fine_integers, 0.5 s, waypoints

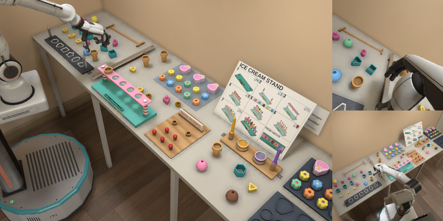R 539 148 158, -1 1 -100, 99 14 -1, 82, tips 21 14 177, 34 118 178, 9 118 178, -14 57 94, -30 55 85. Base. Camera 219 -1466 1204, 31 64 -70, 90 -43 0
53907,14825,15769,-20488,-23678,-16,8209,2076,1448,17711,3363,11792,17814,858,11782,17814,-1440,5712,9371,-3015,5499,8460,0,0,0

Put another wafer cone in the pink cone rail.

53726,23141,13225,-21140,-23244,-16,8227,2084,1401,17711,3363,11811,17814,857,11800,17817,-1453,5695,9284,-2983,5575,8396,-5,-11,1
